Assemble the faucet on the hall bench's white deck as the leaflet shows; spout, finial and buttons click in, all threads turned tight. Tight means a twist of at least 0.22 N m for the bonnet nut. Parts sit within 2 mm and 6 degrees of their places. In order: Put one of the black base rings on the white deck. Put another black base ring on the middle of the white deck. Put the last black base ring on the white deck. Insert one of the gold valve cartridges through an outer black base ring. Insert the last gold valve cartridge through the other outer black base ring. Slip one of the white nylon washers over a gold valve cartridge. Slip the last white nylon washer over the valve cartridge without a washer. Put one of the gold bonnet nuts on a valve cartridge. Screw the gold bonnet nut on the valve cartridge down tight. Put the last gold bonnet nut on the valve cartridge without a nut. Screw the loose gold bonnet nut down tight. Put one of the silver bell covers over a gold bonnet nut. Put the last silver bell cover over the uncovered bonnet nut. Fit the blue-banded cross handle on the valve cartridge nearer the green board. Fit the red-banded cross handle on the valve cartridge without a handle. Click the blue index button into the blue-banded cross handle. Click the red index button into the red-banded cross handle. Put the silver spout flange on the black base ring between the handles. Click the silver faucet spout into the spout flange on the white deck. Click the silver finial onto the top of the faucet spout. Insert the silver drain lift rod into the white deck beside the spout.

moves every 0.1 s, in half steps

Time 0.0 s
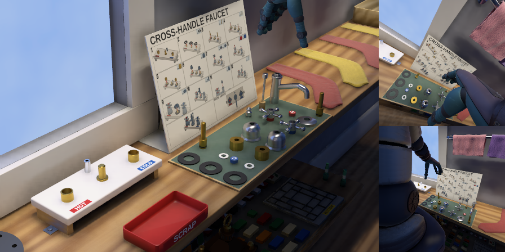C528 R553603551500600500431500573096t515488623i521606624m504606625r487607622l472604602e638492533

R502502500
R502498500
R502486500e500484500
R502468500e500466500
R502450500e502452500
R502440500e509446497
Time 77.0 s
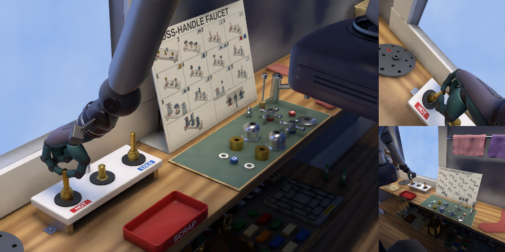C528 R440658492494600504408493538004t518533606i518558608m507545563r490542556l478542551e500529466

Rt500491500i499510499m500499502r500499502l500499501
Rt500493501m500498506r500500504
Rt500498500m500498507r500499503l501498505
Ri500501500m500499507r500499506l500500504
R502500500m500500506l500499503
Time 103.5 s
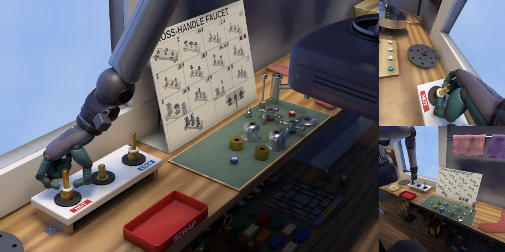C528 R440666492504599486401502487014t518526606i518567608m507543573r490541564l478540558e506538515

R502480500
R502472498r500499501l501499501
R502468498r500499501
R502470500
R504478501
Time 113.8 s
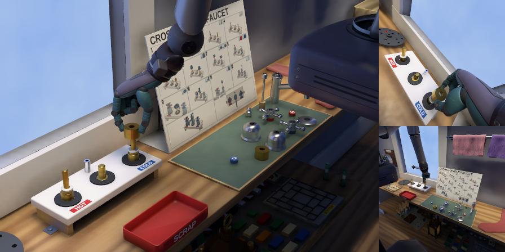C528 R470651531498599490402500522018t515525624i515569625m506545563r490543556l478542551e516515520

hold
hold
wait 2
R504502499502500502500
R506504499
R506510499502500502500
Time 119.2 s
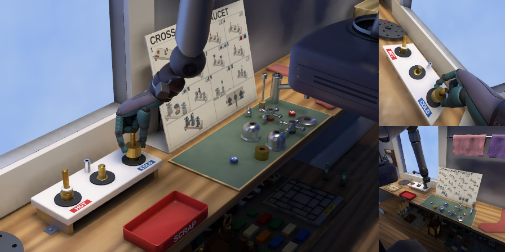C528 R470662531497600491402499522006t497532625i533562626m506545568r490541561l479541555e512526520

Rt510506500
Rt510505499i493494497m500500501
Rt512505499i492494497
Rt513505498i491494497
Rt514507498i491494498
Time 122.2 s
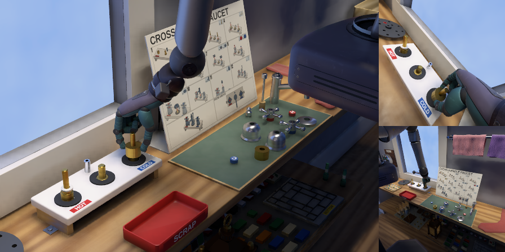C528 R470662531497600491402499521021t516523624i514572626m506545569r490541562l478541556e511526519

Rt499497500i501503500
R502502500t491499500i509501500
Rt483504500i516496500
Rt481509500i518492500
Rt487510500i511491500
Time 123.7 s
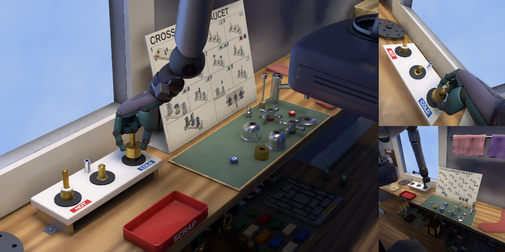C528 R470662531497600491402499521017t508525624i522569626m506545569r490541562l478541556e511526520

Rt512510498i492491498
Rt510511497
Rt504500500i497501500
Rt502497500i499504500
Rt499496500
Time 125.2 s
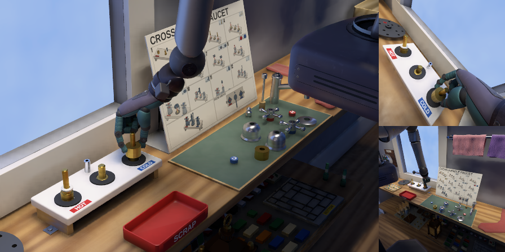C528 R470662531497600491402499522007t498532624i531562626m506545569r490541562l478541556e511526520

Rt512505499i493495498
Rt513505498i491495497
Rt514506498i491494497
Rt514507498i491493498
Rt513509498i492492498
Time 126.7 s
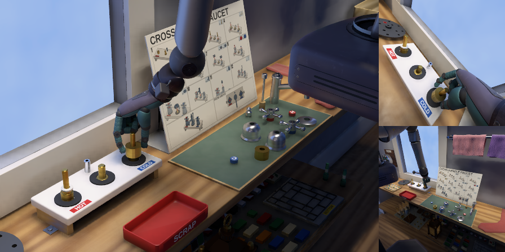C528 R470662531497600491402499522011t495529624i535565626m506545569r490541562l478541556e511526519

Rt506511499i494490498
Rt508510500i493490498
Rt509506500i495493498
Rt510505500i495494498
Rt511504500i493495498
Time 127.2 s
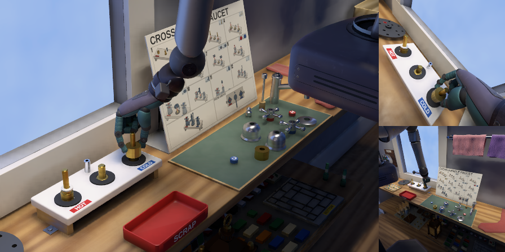C528 R470662531497600491402499522008t499531624i531563626m506545569r490541562l478541556e511526520

Rt512504499i492495498
Rt513505498i491495497
Rt514507498i491494497
Rt513508498i491493498
Rt512510498
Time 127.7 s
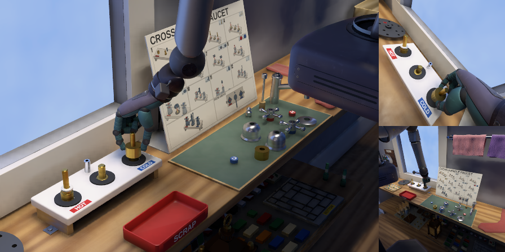C528 R470662531497600491402499521018t511525625i517569626m506545569r490541562l478541556e511526520

Ri497490498
Rt504499499i498502500
Rt502496499i498504500
Rt500496500i500504500
Rt493498500i507502500
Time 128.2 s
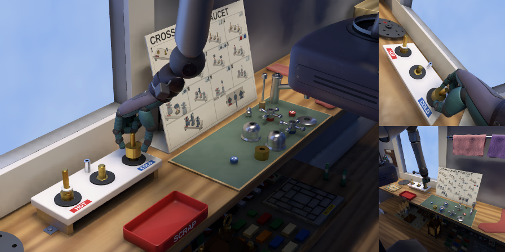C528 R470662531497600491402499522023t516521624i515573626m506545569r490541562l478541556e511526520

Rt485502500i515497500
Rt480508500i518493500
Rt485510500i513491500
Rt495510499i504491499
Rt505511499i497490498
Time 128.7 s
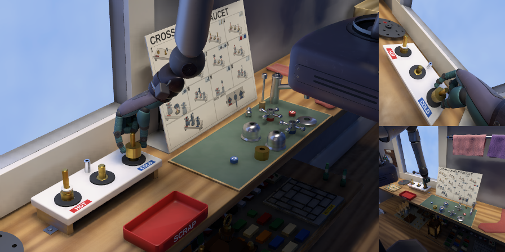C528 R470662531497600491402499522008t496531624i534563625m506545569r490541562l478541556e511526519

Rt509511500i494489498
Rt509506500i494493498
Rt509505500
Rt510505500i493494498
Rt512505499i493495498
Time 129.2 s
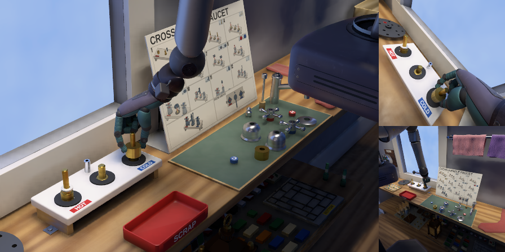C528 R470662531497600491402499521010t500530625i529564626m506545569r490541562l478541556e511526520

Rt513505499i492495498
Rt514506498i492494497
Rt513508497i491493497
Rt512509497i492492497
Rt510510497i495491498
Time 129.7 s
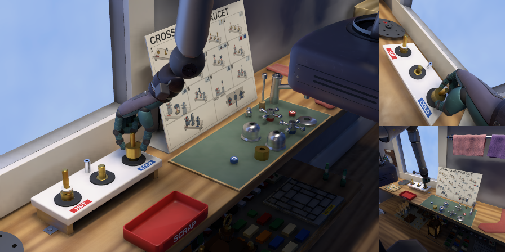C528 R470662531497600491402499521018t513524624i516569625m506545569r490541562l478541556e511526520

Rt505500500i497501501
Rt503497500i498504501
Rt502496500i499504500
Rt496497500i504502499
Rt487500500i512499500
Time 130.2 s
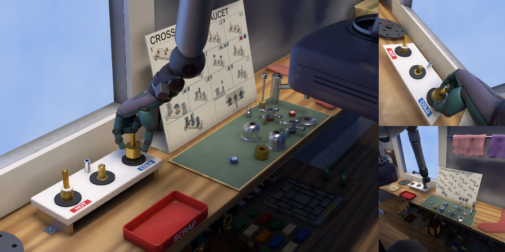C528 R470662531497600491402499522023t514521624i517573626m506545569r490541562l478541556e511526519

R502502500t481506500i518494500
Rt482509500i516491500
Rt491510499i508491499
Rt501511500i499491499
Rt508511500i494490498
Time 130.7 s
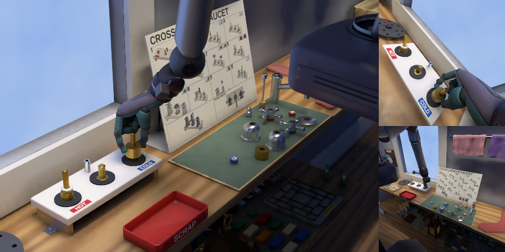C528 R470662531497600491402499522008t496531624i534563625m506545569r490541562l478541556e511526520

Rt510507500i494492498
hold
Rt510505500i494494498
Rt511505500i493494498
Rt512505499i492495498
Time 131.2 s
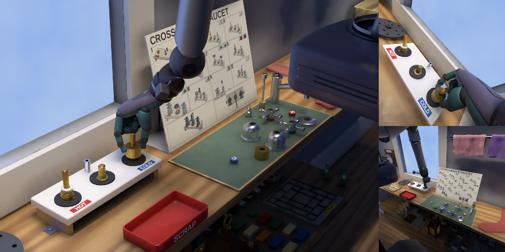C528 R470662531497600491402499521011t501529625i529565626m506545569r490541562l478541556e511526520

Rt513506498i491494497
Rt514507497i491493497
Rt513508497i492492497
Rt511510497i494491498
Rt506500500i495500500
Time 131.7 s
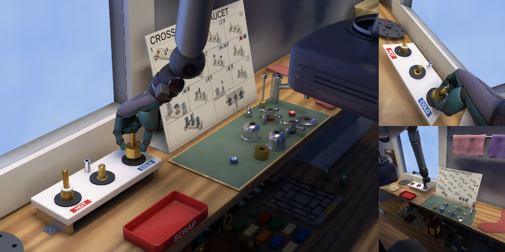C528 R470663531497600491402499521018t514524624i516570625m506545569r490541562l478541556e511526520

Rt504498500i498502500
Rt502496500i499504500
Rt498497500i501503500
Rt490499500i508501500
Rt483504500i516496500
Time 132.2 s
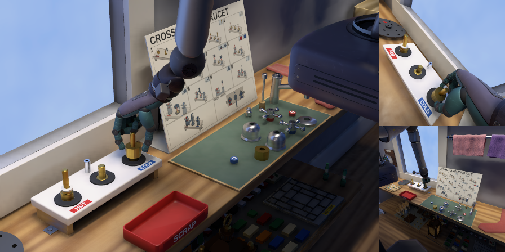C528 R470662531497600491402499522023t510521625i519573626m506545569r490541562l478541556e511526520

Rt481508500i518492500
Rt488510500i512491500
Rt498510499i503491499
Rt506511499i496489498
Rt508511499i493489497
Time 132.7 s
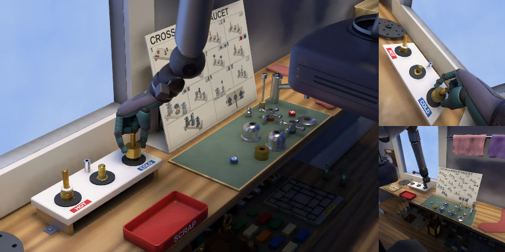C528 R471662531497600491402499522007t497532624i533563625m506545569r490541562l478541556e511526520

Rt509506500i494492498
Rt509505500i494493498
Rt510505500i493494498
Rt512505499i492495498
Rt513505498i491495497
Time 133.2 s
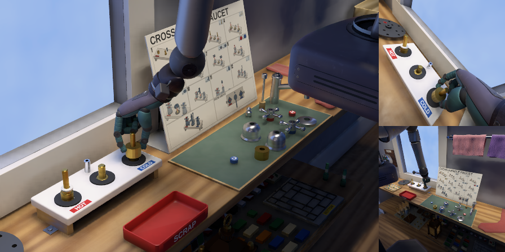C528 R470662531497600491402499521013t502528625i527566626m506545569r490541562l478541556e511526520

Rt514507498i491494498
Rt513508498i491492498
Rt512510498i493491498
Rt509511497
Rt504500499i497501500
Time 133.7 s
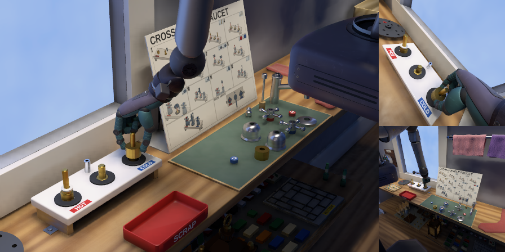C528 R470662531497600492402499522018t516524625i515570626m506545569r490541562l478541556e511526520

Rt502496499i498504500
Rt500496500i499504500
Rt494498500i505502500
Rt485502500i513498500
Rt480507500i518493500
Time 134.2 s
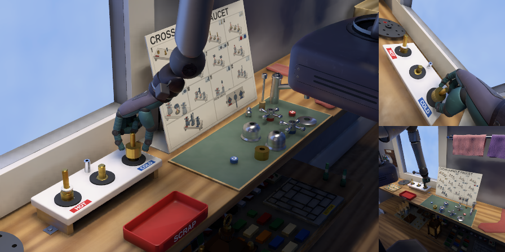C528 R471662531497600491402499522022t507522624i523573626m506545569r490541562l478541556e511526520

Rt483509500i515491500
Rt494510500i507491499
Rt503511499i498490498
Rt509512500i494489498
Rt509507500i494492498
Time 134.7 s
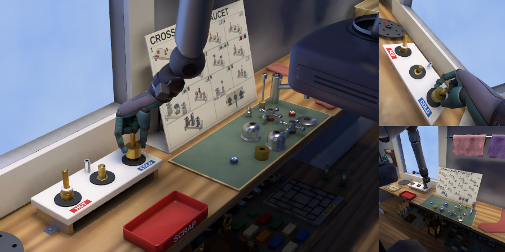C528 R470662531497600491402499522006t497532624i533562626m506545569r490541562l478541556e511526520

Rt509505500i494493498
Rt510505500i494494498
Rt511505499i492494498
Rt513505498i492494497
Rt514506498i491494497
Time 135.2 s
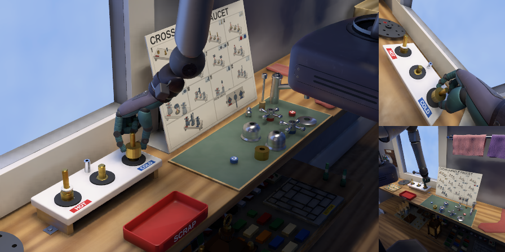C528 R470662531497600491402499521014t503527624i526567626m506545569r490541562l478541556e511526520

Rt514507498i491493497
Rt513509498i492492498
Rt510510497i494490498
Rt505500499i496500500
Rt503498500i498502500
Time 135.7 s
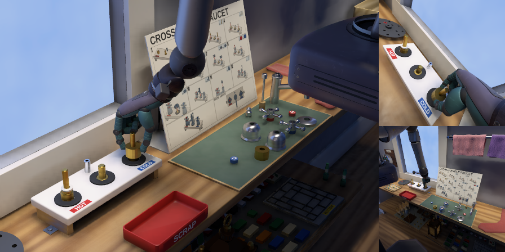C528 R470662531497600491402499521020t516523624i515571626m506545569r490541562l478541556e511526520

Rt501496500i499504500
Rt496497500i502503500
Rt488500500i510500500
R500502498t482505500i517495500
Rt482509500i518491500
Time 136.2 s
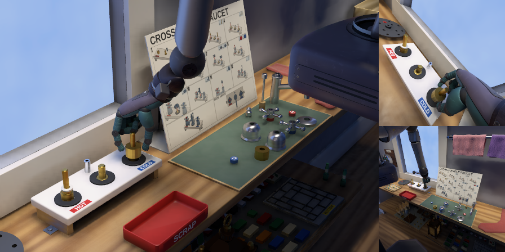C528 R470662531497600491402499522022t506522625i524573626m506545569r490541562l478541556e511526520

Rt489510499i510491499
Rt499510500i501490499
Rt506511500i494489498
Rt508510500i493490498
Rt509506500i494494498
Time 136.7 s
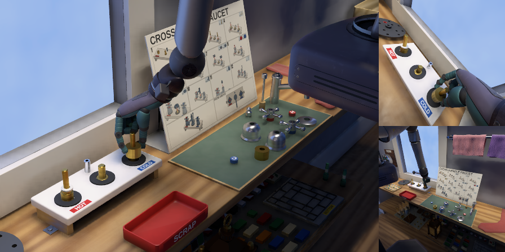C528 R470663531497600491402499522006t497532625i532562626m506545569r490541562l478541556e511526519

Rt510505500
Rt512505499i494495498
Rt512505499i492495498
Rt513506498i491495497
Rt514507498i491494498
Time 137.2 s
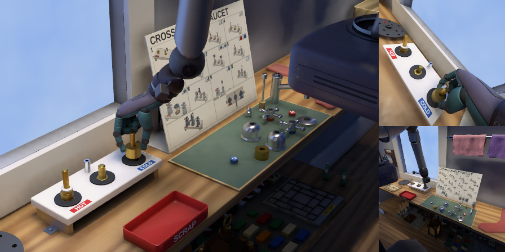C528 R470663531497600491402499521015t505526625i523567626m506545569r490541562l478541556e511526520

Rt514509498i492493498
Rt512510497i493491498
Rt509511497
Rt504499499i498502500
Rt502496500i499505500
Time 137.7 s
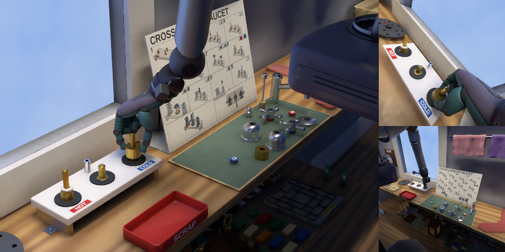C528 R470663531497600491402499521020t516523624i514571626m506545569r490541562l478541556e511526519

Rt499496500i500504500
Rt492498500i507502500
Rt484503500i515497500
Rt481508500i519492500
Rt486510500i513491500
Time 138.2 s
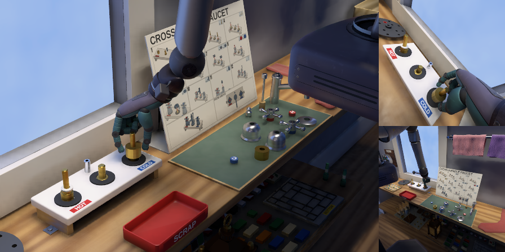C528 R470663531497600491402499522017t499525625i532569626m506545569r490541562l478541556e511526519

Rt495510500i504491499
Rt504511499i496490498
Rt509511499i494489497
Rt509507500i495493498
Rt509505500i495494498
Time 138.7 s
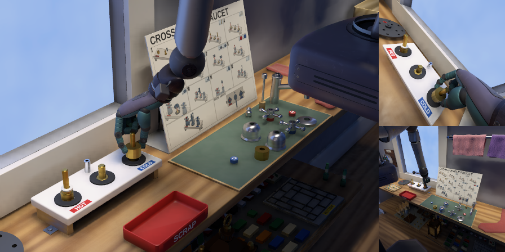C528 R470663531497600491402499522006t498532624i532562625m506545569r490541562l478541556e511526519

Rt510505500i494495498
Rt512505499i493495498
Rt513505499i492495498
Rt514506498i491495498
Rt514508498i491493498
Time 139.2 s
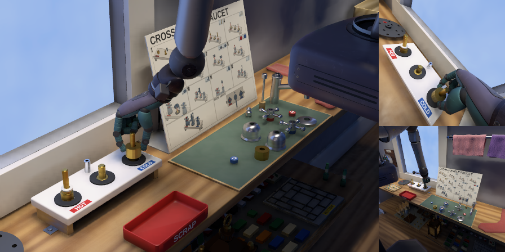C528 R470663531497600491402499521016t507526625i522568626m506545569r490541562l478541556e511526520

Rt513509498i492492498
Rt511511497
Rt506500499i497501500
Rt503497499i498504500
Rt501496500i499505500
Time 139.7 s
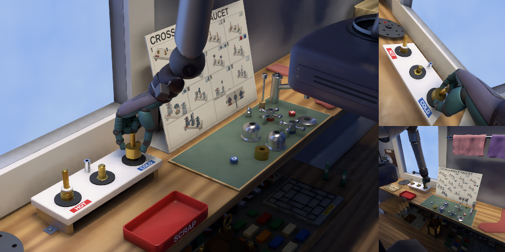C528 R470663531497600491402499521021t517522624i514572626m506545569r490541562l478541556e511526519

Rt495497500i503503500
Rt487501500i512499500
Rt481506500i518494500
Rt483509500i517491500
Rt491510500i508491499
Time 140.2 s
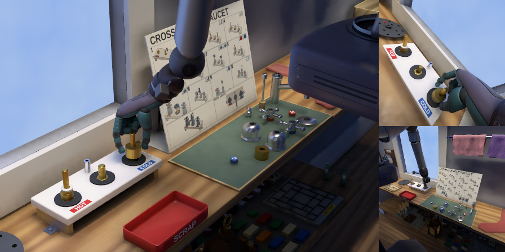C528 R470663531497600491402499522015t496526625i534567626m506545569r490541562l478541556e511526519

Rt501511500i499490499
Rt508512500i494489498
Rt510508500i494492498
hold
Rt510505500i494494498
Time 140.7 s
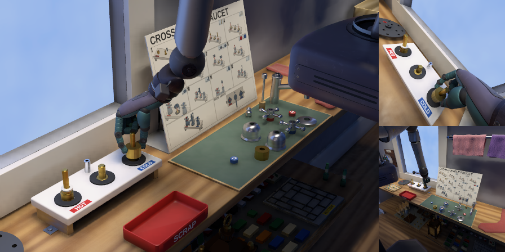C528 R470663531497600491402499522007t498531625i531562626m506545569r490541562l478541556e511526519

Rt511505499i493495498
Rt513505498i492495497
Rt513506498i491495497
Rt514507498i491494498
Rt513509498i492492498
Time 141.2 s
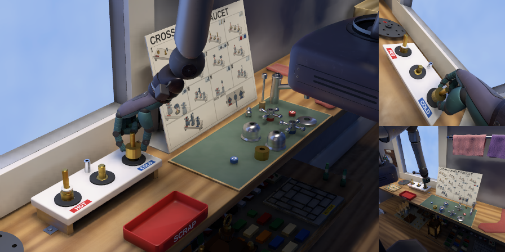C528 R470663531497600491402499521017t509525625i520569626m506545569r490541562l478541556e511527520

Rt512510497i495491498
Rt507500500i496500500
Rt504498500i498502500
Rt502496500i498505500
Rt499497499i501503499
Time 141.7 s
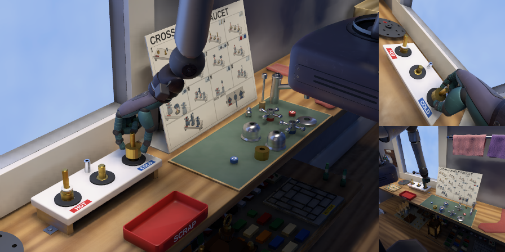C528 R470663531497600491402499521023t516521625i514573626m506545569r490541562l478541556e511526519

R502502500t491499500i508501500
Rt483504500i516496500
Rt481509500i518492500
Rt487510500i512491500
Rt497510499i503491499
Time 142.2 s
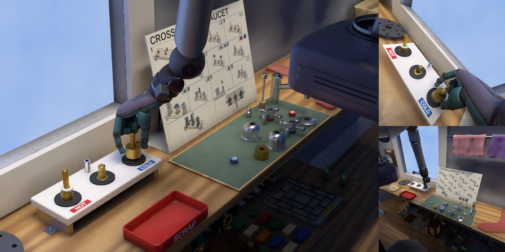C528 R470663531497600491402499522014t496527625i534567626m506545569r490541562l478541556e511526520

Rt506511499i496490498
Rt509511500i493489498
Rt509506500i494493498
Rt509506500
Rt510505499i493494498
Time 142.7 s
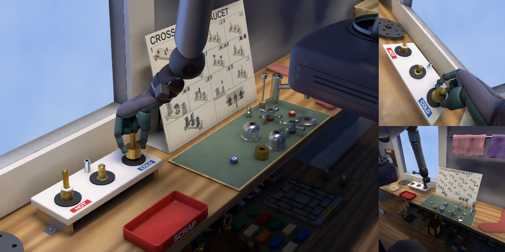C528 R470663531497600491402499522008t498531624i531563625m506545569r490541562l478541556e511526520

Rt512505499i492495498
Rt514505499i491495498
Rt514507498i491494497
Rt513509497i491493497
Rt512511497i493491498
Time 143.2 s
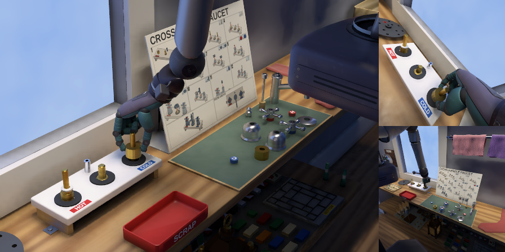C528 R470663531497600491402499521018t511524625i518569625m506545569r490541562l478541556e511527520

hold
Rt504500499i498501500
Rt502497500i499504500
Rt500496500i499504500
Rt494498500i505502500
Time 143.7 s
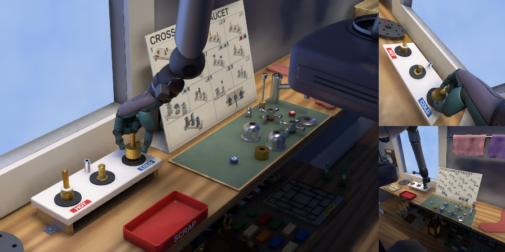C528 R470663531497600491402499522023t516521624i514573626m506545569r490541562l478541556e511526520

Rt486502500i513498500
Rt481507500i518493500
Rt484509500i515492500
Rt493510499i506491499
Rt503511499i498490498
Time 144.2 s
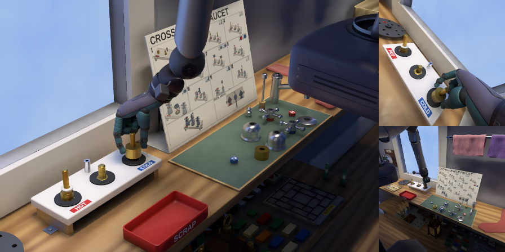C528 R470663531497600491402499522009t495531624i534564625m506545569r490541562l478541556e511526520

Rt508511500i494489498
Rt510507500
Rt509506500i494493498
Rt510505500i494494498
Rt511505499i492495497
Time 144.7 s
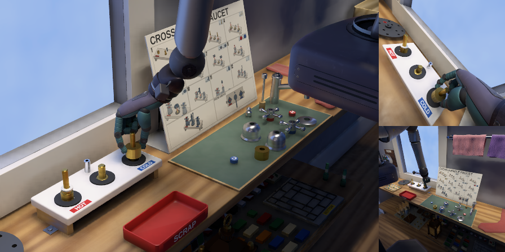C528 R470663531497600491402499522008t498531624i531563626m506545569r490541562l478541556e511526520

Rt513505499i492495498
Rt514506498i491494497
Rt514508498i491493498
Rt513509498i492492498
Rt511511497
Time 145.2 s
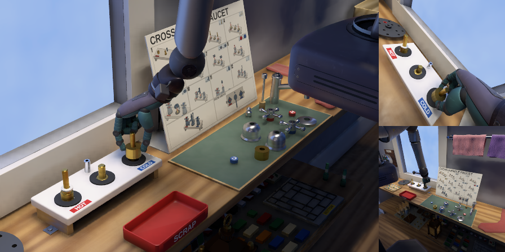C528 R470663531497600491402499521018t512524625i517570626m506545569r490541562l478541556e511526520

Rt506501500i496500500
Rt504498500i498503500
Rt502496500i498504500
Rt497497499i502503499
Rt489500499i510500499
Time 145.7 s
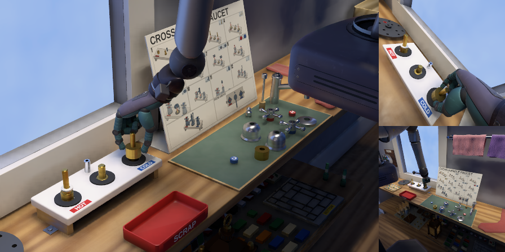C528 R470663531497600491402499522024t515521624i516574625m506545569r490541562l478541556e511526520

Rt482505500i517495500
Rt482509500i518492500
Rt489510500i510491500
Rt499511499i501490499
Rt507511499i495489498
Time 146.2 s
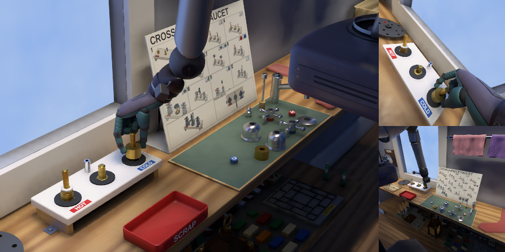C528 R470663531497600491402499522006t496532624i533562625m506545569r490541562l478541556e511526520

Rt509510499i494490498
Rt509506500i494494498
Rt510505500
Rt511504500i493495498
Rt512505499i492495498
